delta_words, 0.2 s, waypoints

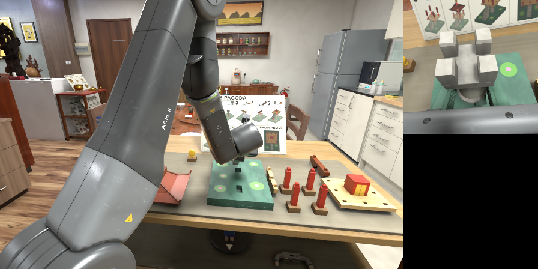R 130 326 698, 6 57 82, 99 7 -12, 39. Base. Camera 1299, 0 34 94, 100 0 0

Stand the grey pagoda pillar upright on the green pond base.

R right 7 down 10 near 3 tipnear 1 tipright 3 close 39 B500500500
